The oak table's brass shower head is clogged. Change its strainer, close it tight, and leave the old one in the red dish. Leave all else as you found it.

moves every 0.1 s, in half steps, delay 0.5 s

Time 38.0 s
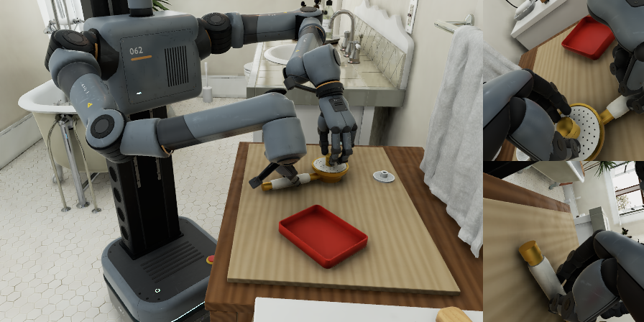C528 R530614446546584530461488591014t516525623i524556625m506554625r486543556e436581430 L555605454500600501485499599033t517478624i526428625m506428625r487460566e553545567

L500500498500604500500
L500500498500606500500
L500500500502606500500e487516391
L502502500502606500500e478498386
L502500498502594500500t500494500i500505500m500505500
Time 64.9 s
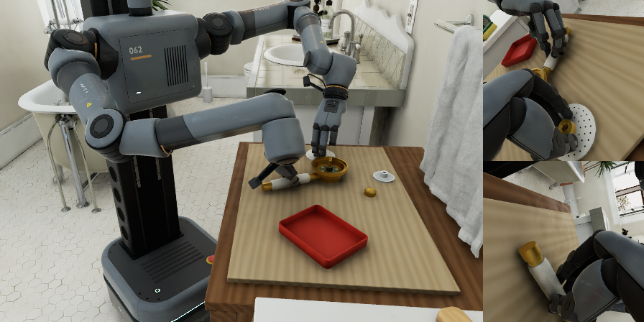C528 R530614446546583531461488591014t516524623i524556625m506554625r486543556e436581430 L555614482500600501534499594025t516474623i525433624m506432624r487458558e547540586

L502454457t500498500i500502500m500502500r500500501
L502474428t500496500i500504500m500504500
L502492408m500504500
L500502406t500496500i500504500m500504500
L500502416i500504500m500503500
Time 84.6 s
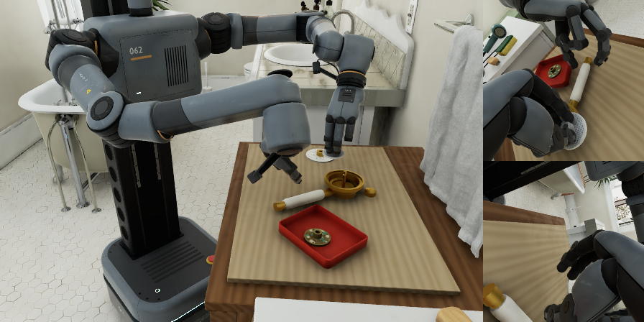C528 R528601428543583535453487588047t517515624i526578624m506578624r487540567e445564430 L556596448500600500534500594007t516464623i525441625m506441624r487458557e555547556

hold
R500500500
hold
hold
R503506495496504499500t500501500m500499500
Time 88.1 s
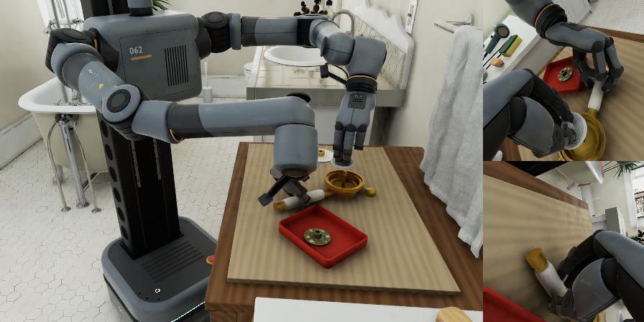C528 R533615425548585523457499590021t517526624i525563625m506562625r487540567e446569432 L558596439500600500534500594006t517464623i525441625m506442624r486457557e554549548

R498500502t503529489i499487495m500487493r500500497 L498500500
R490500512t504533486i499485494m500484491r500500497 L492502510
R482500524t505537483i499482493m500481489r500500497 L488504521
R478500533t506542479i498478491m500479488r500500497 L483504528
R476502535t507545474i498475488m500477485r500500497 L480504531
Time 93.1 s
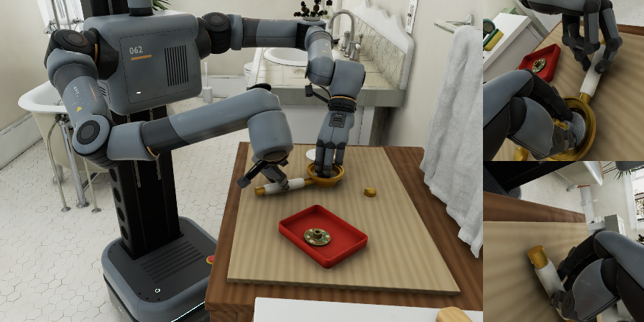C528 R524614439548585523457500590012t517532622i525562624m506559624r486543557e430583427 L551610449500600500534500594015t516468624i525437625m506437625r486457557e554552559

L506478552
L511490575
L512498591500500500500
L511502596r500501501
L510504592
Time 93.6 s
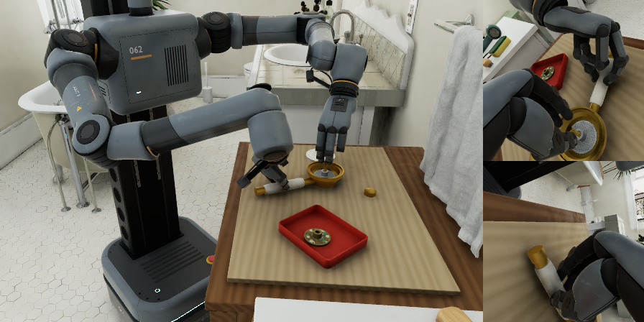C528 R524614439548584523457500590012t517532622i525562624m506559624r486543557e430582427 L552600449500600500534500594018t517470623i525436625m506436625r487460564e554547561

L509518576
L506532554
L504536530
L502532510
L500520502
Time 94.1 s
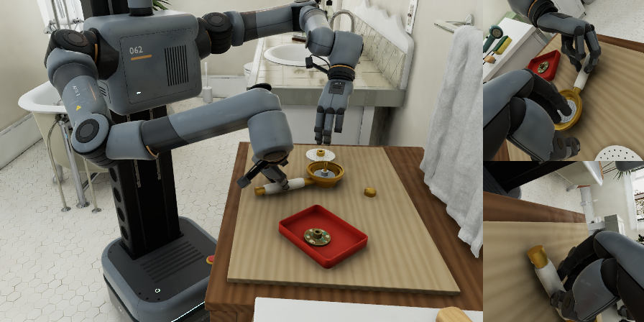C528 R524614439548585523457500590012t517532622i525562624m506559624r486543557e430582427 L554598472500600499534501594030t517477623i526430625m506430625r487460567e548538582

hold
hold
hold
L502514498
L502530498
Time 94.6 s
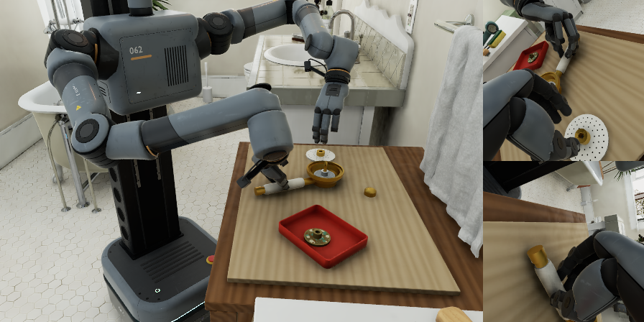C528 R524614439548585523457500590012t517532622i525562624m506559624r486543557e430582427 L555606482500600500534500594030t517477623i526430625m506430625r487460567e545537587

Rt511547471i498469483m500472480 L500538500
L500536500
L500528500
L500520500
hold
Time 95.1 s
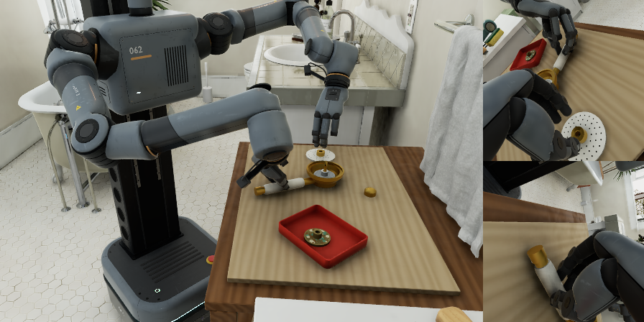C528 R524614439548585523457500590012t517532622i525562624m506559624r486543557e430582427 L555609482500600500534500594030t517477623i526430625m506430625r487460567e546538587

L500504500
hold
hold
L498502500t500495500i499505500m500505500
L498500500
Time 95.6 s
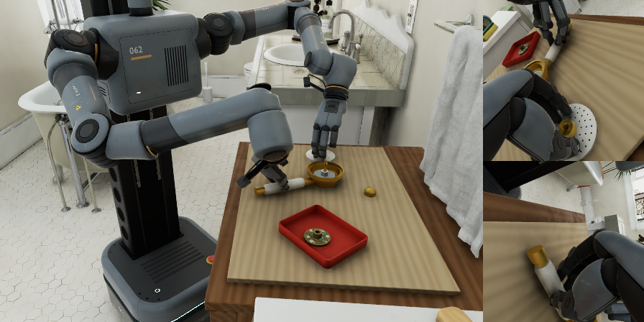C528 R524614439548585523457500590012t517531622i525562624m506558624r486543557e430582427 L555615482500600500534500594031t517477623i526430625m506430625r487460567e547541586

Li499506500m500505500
Lt500496500i499506500m500505500
Li499506500m500505500
Lt500496500i499506500m500505500
Lt499500500i500502500m500501500
Lt500494499i500503499m500502499r500500499
Lt501488496i500505497m500505497r500500497
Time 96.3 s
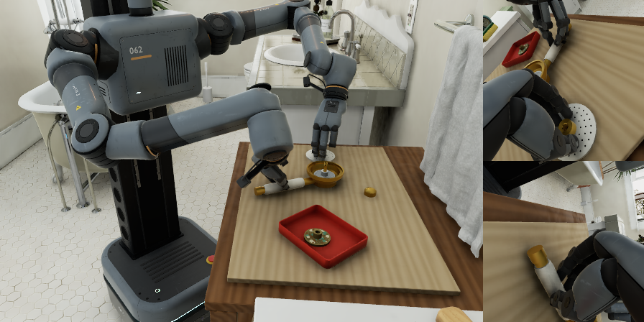C528 R524614439548585523457500590012t517531622i525562624m506558624r486543557e430582427 L555615482500600500534500594019t517472623i525436625m506436625r487460567e547541586

Lt502483495i499507497m500507497
Lt502485495r500500497
Lt502485496i499509498m500508497r500500497
L500496498r500500497
L500490498r500500497
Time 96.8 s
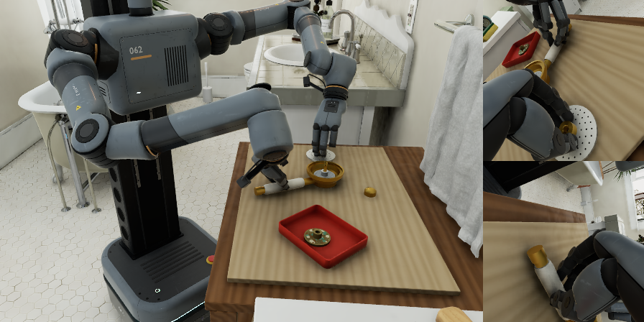C528 R524614439548585523457500590012t517531622i525562624m506558624r486543557e430582427 L555615482500600500534500594014t517470623i525440625m506439625r487460566e547541586

L502482500
L502474500m500507497r500499497
L500462500
L500448500
L499440494r500499499
L498442482
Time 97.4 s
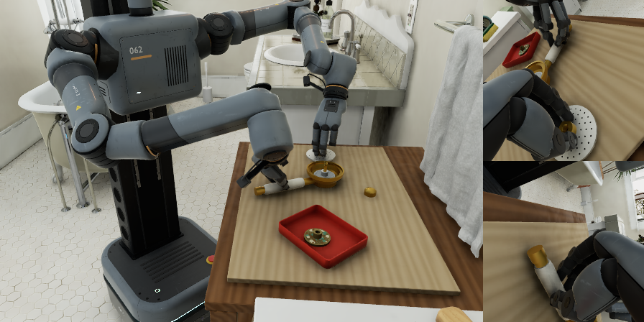C528 R524614439548585523457500590012t517531622i525562624m506558624r486543557e430582427 L555614482500600500534500594013t517469623i525441625m506440624r487460560e546540586

Rt510547472 L496454458
L493474432r500499499
L491490412e533528428
L489498402e531532419
L487498403e525530411
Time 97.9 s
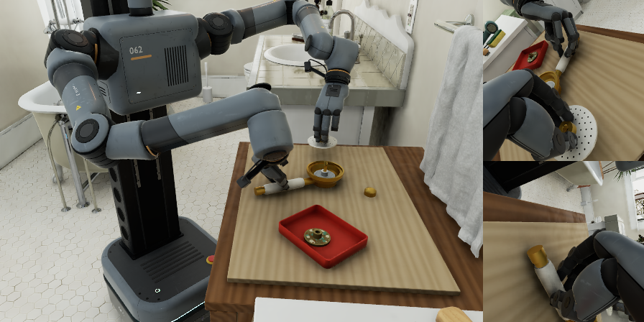C528 R524614439548585523457500590012t517531622i525562624m506558624r486543557e430582427 L555601481500600500534500594013t517469623i525441625m506440624r487459558e545536587

L489502412
L493508434
L497520462
L499520484
hold
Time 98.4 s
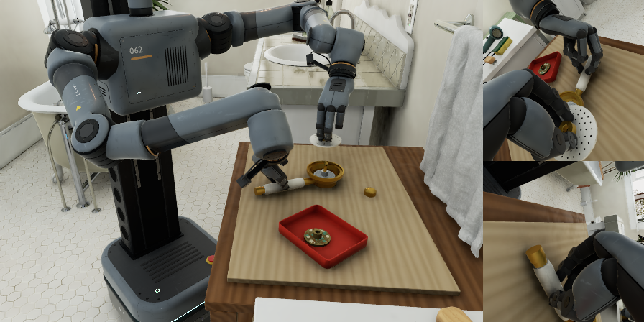C528 R524613439548584524457500590012t518531622i525561624m506557623r486543557e430582427 L553596461499600500534500594013t517469623i525441625m506440624r486457557e553544568

hold
Rt508547471m500474482
L500502500
L500504498
L499508496
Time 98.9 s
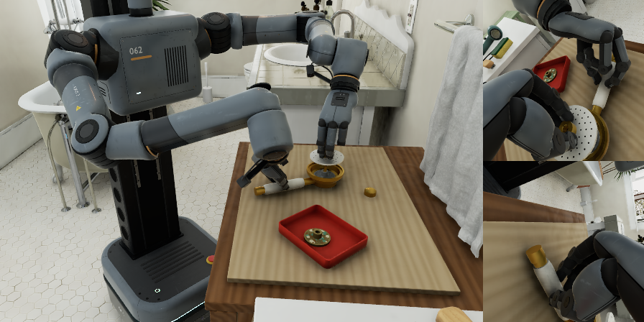C528 R524613439548584524457500590012t518531622i525561624m506557623r486543557e430582427 L551599448500600500534500594013t517469623i525441625m506440624r486457557e554548558

L499512496
L499518496
L500520498
L500520500
L500514500
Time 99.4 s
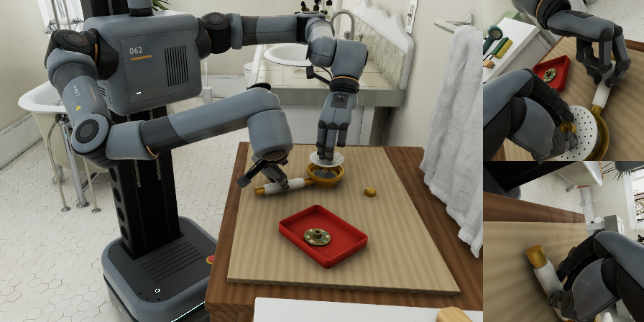C528 R524613439548584524457500590012t518531622i525561624m506557623r486543557e430582427 L551600448500600500534500594013t517469623i525441625m506440624r486457557e554548558

L500508498
hold
hold
hold
L500506500
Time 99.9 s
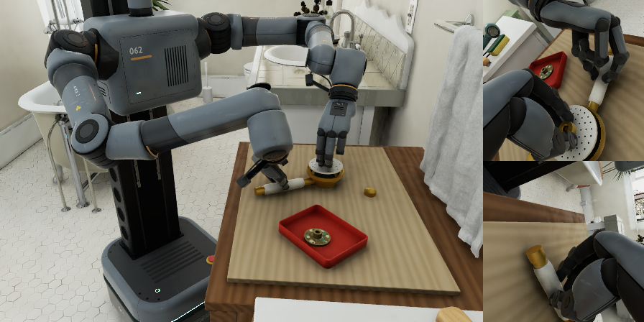C528 R524613439548584524457500590011t518531622i525561624m506557623r486543557e430582427 L551605448500600500534500594013t517469623i525441625m506440624r486457557e555550558

L500510500
L500512500
L502510498
hold
L500504500
hold
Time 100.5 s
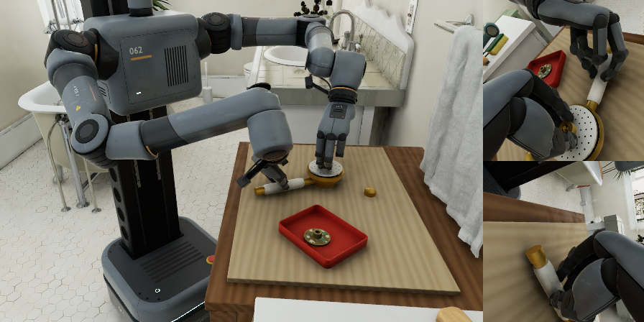C528 R524613439548584524457500590011t518531622i525561624m506557623r486543557e430582427 L551606448500600500534500594013t517469623i525441625m506440624r486457557e555551558

hold
R500520498t508542472i498474488m500488494 L502502498t502488497i500506498m500505498
R500524498t507537477i498476489m500491496 Lt501496499i500502499m500502499
Rt506533481i498477491m500493498r500499500 Lt500501500i500499500m500499500
R500526498t505529484i498480491m500495497r500499501 Lt500501500i500499500m500499500
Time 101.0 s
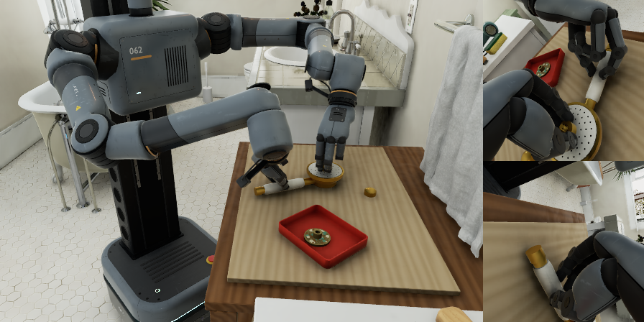C528 R524612439549584523457500590000t517539620i525558623m506544616r486543557e430582426 L551607448500600500534500594013t517470623i525441625m506440624r486457557e555551558

Rt504525487i499482493m500497499 Lt500502500i500498500m500498500
Rt504521490i499485494m500499500r500500502 L504500497t500502500i500498500m500498500
Rt503517493i499487495m500501501 L504492497t500505500i501493500m500494500r500501502
Rt503513495i499490496m500502501r500499502 L504484497t500506500i501491500m500493500r500501505
Rt502508497i499492497m500504502r500499502 L502474498t500503500i501493500r500501505
Rt502503499i500495498m500505503r500499502 L504468497500498500500t500499500i500498500m500499500r500501506
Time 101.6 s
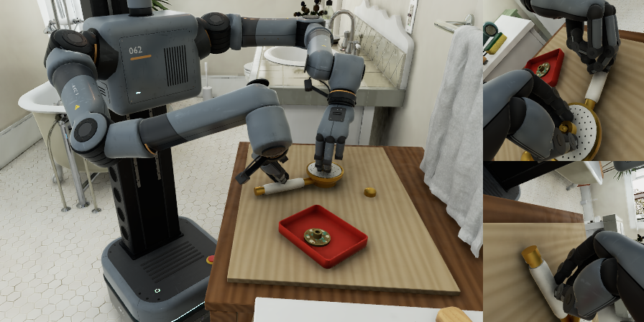C528 R524612439549584523457500590000t517542620i524558624m506543618r487542557e430581426 L551607448500600500534500594017t517472624i525439625m506438625r486457557e555552558

Rt501498501i500497499m500507504r500499502 L515472491500488500500t500502500i500497500m500496500r500501505
Rt501497502i500498500m500507505r500500502 L526480485500478502500t500503500r500501504
L535490479500470502500
Rm500502501r500500502 L540500474500464500500
Rt503502500m500501500 L542504473500462500500
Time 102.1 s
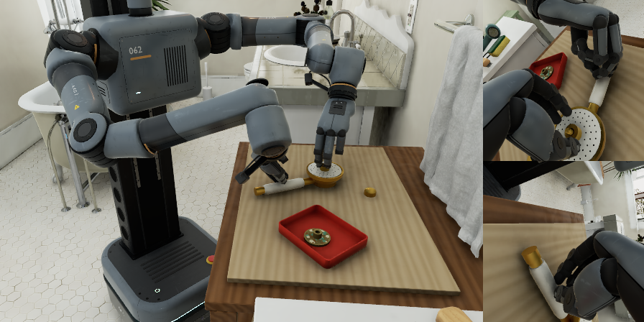C528 R524612439549584523457501590000t516540620i524558624m506546619r487541560e430582426 L551601448500600500534500594030t517477624i526430625m506430625r487459562e554550558

L544502473500460500500e500496482
Rt503504499i500494498m500499500 L544502475500460500500e500496480
L542502473500462500500e500498478
Rt503506498m500498499 L542504475500462500500
L542506475500462500500
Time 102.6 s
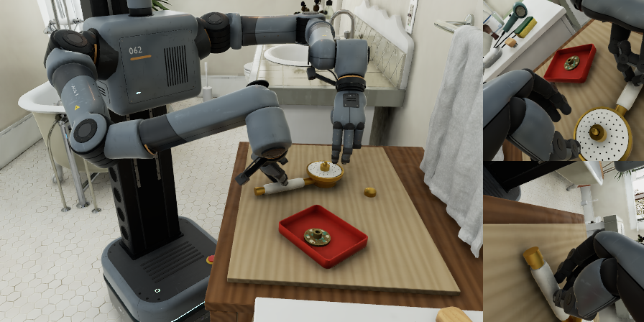C528 R523612439549584523457500590003t515537622i525560625m506552623r487541563e430582426 L559598443500600500506500600036t517479624i526427625m506427625r487460566e555549556

Rt503509498i499491498m500496499r500500499 L536520477500468500500
L531532480500474498500
L520540488500484498500
Rt504510497i499491497m500496498 L509540494500494500500
Rt504511497 L504528497
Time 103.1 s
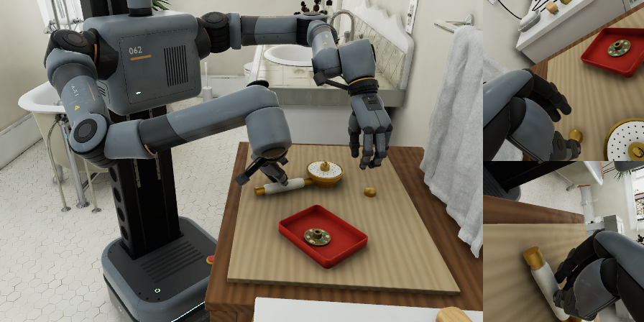C528 R524612439549584523457500590003t515537622i525560625m506552623r487541563e430582426 L570598437499600500470500595036t517479624i526427625m506427625r487460566e554549550

Rt504512496m500495497 L502512498500500500500
hold
hold
hold
Rt504513496i499489496
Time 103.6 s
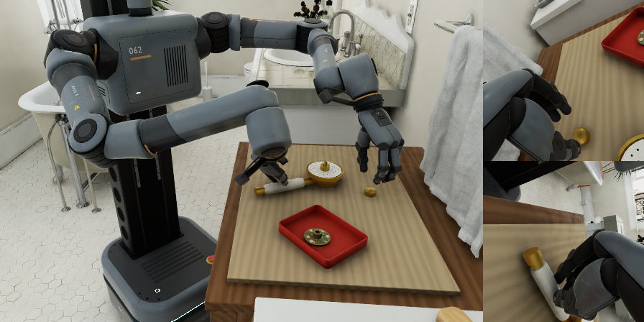C528 R523612439549584523457500590002t514537622i525559625m506551623r487541563e430582426 L575606434500600500458500591036t517479624i526427625m506427625r487460566e554553546

L504504497
Rt504515495i499488496m500497499r500500499 L505506495
hold
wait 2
L504518499t500499500i500501500m500501500
L504534497
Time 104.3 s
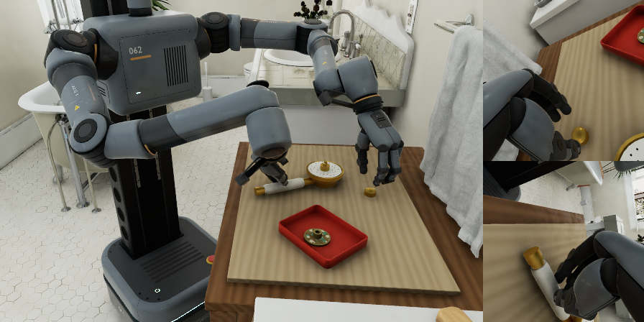C528 R523612439549584523457500590000t514537622i525560625m506548621r487541562e430582426 L575607434500600500457500590036t517479624i526427625m506427625r487460566e554553546

L502542498
L502536498
L502530498
L502524498
L502514498
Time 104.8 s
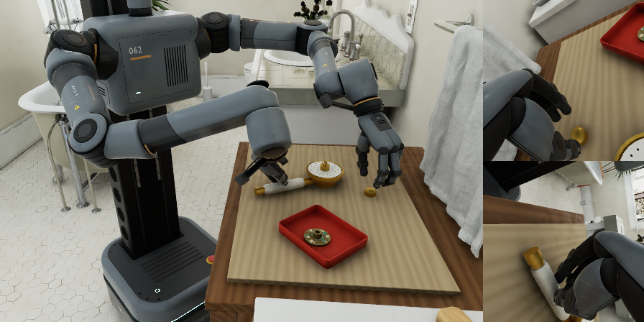C528 R523612439549584523457500590000t514537622i525560625m506548622r487541562e430582426 L575610434500600500457500590035t517479624i526428625m506427625r487460566e554555546

hold
hold
L504506497t500495500i499506500m500505500
L504504497
Li499507500m500505500
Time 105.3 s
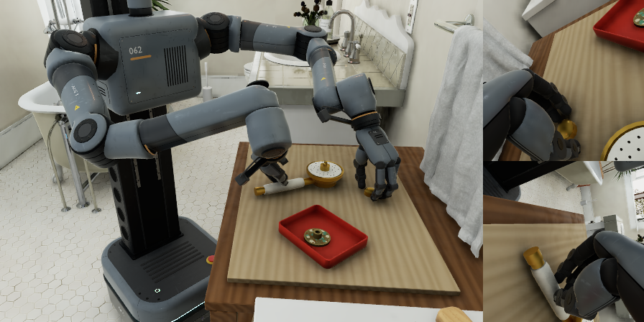C528 R523612439549584523457500590000t514537622i525560625m506548622r487541562e430582426 L575616434500600500457500591034t517479624i526428625m506428625r487460566e554558545

Lt500494500i499507500m500505500
Lt500494500i499507500m500505500
Lt500494500i499507500m500505500
Lt501498499i500502499m500506499
Lt501492498i500505498m500503499
Lt502482495i499509497m500506497r500500498
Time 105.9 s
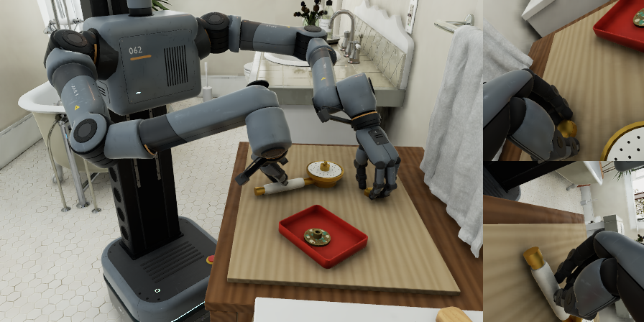C528 R523612439549584523457500590000t514537622i525560625m506548622r487541562e430582426 L575616434500600500457500591024t516476624i525436625m506434625r487460566e554558545

Lt503472491i499513495m500509495r500500497
R504518497t503511496i499491497 L504502497t503468489i499515494m500512494
R502508500t501504499i500497499m500499500 L504496497t504468488i499516494m500513494r500500497
R500498500t500499500i500501500m500501500 L504488497r500500497
R500496500500500502500t500498500m500501500 L502478500r500500497
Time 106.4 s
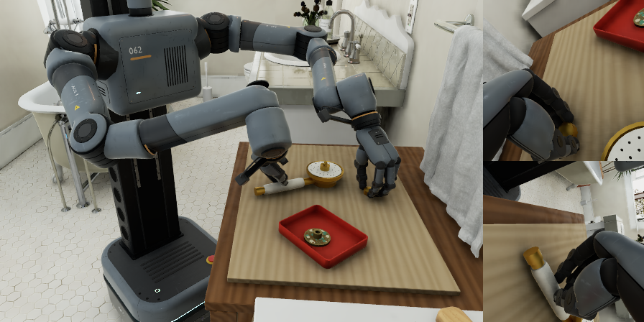C528 R523612439549584523457500590000t514537622i525560625m506548622r487541562e430582426 L575616434500600500457500591018t517474624i525441625m506438625r487460566e554558545

R500498502502500502500t500498500i500502500m500502500 L498470500r500500497
R502500502504500501500t500497500i500502500m500503500 L498454500e502476500
R502500502504500501500t500494501i501505500m500508501r500500501 L498442500500498500500i499516493m500514493r500499498e502466502
R502500502507500503500t502486501i501509500m500517502r500500503 L493440505500492500500e503468506
R502500502507500503500t502483501i501513499m500522502r500500504 L485450509500484500500e504480509
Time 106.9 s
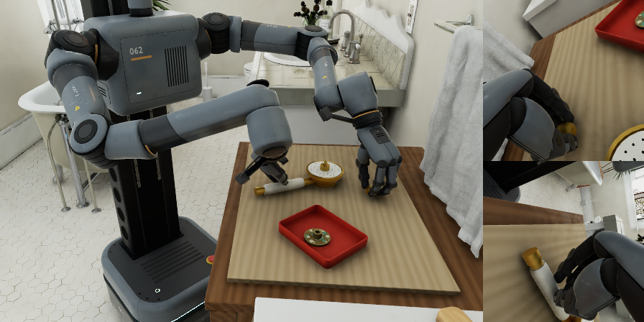C528 R523612439548585523457499590002t514536622i525561625m506549622r487541562e430582426 L575614434500600500457500590016t516472623i525441625m506438624r487460561e554557546

R504498501507500503500 L478468512500476500500r500499498
R502502502507502503500t501494501m500510501 L471488518500470500500
R502502502507502503500t501499500r500500501 L469498518500466500500
R502502502507500503500 L467502519500464500500
R502506500 L467502519500464502500
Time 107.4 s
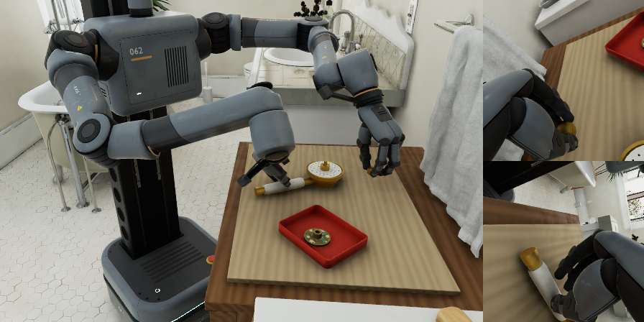C528 R524612439546584527457494590029t516523623i526571625m506566624r487541564e432581427 L574600435500600500452501588016t516472624i525442625m506438624r487459558e554550547

R500512500 L467500519502466502500
R498514500 L467500519502464500500
R500512500t500503500i500498500m500497500 L467500519500464500500
R500506500t500505500i500496500m500495500 L467500519500466500500
Rm500495500 L469500518500466500500e500498480
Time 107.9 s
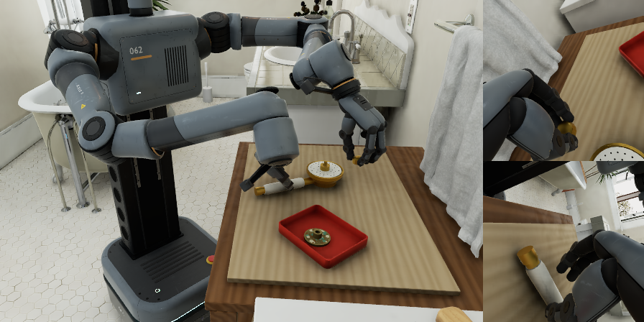C528 R525612440544584532458488590042t517518623i526576624m506576625r487541566e434581428 L565599440500600499427500568016t516472624i525442625m506438624r487458556e554550548

Rt500504500i500496500m500495500 L471500516502468500500e497498476
Rt500503500i500496500m500495500 L472500514502472502500e498500478
Rt500503500i500496500m500495500 L480510510500480502500
R500500500t500499500i500496500m500495500 L489516506500488500500
Rt500498500i500496500m500495500 L496512503
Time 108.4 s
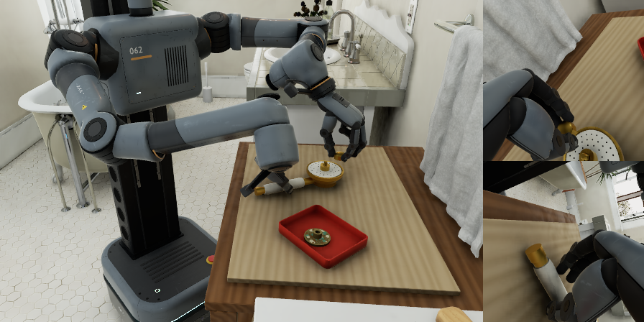C528 R525615440544584532458488590034t517522623i526573624m506572625r487541566e434581428 L557599445500600499409501541016t516472624i525442625m506438624r487458556e554551545

Ri500496500m500494500
Ri500496500m500494499
Ri500496500m500494499
Ri500496500m500495500
Ri500496500m500501500
